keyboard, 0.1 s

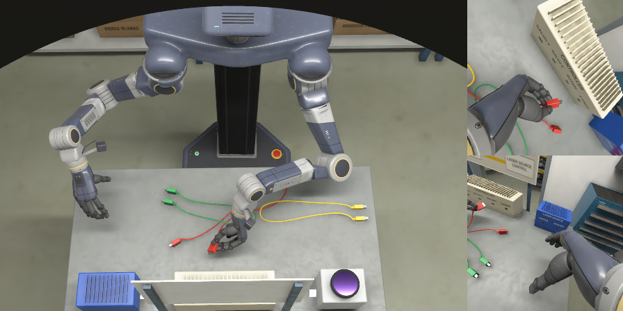R -393 1718 607, 37 93 0, -1 0 -100, 96, tips 15 -12 123, 21 106 124, 4 106 125, -13 107 122, -28 104 102. L -50 1784 477, -81 48 -34, -58 -75 32, 6, tips 15 -35 124, 24 -57 126, 6 -56 125, -10 -42 56, -22 -42 51. Base. Camera 1866, 0 92 40, 100 0 0

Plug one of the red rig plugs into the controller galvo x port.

L> d6 s1 i2 q1 j3 x6
